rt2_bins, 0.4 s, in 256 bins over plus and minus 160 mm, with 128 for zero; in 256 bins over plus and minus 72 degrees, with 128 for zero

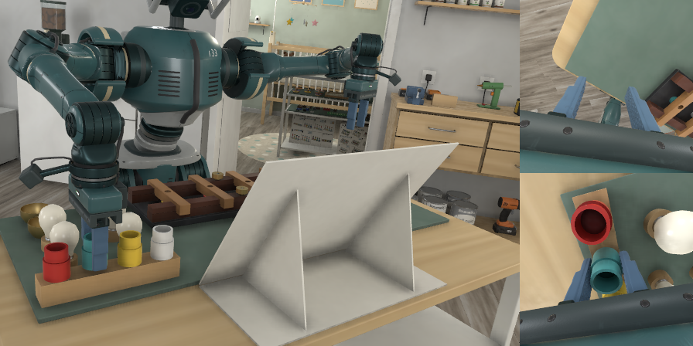R 596 -404 68, 0 0 -100, -100 2 0, 37. L 363 386 190, 0 0 -100, 34 -94 1, 56. Base. Camera 1290 -630 444, -76 58 -30, 58 81 10

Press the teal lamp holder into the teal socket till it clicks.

0 122 143 185 128 128 128 253 128 128 128 128 128 128 126 128 128 128
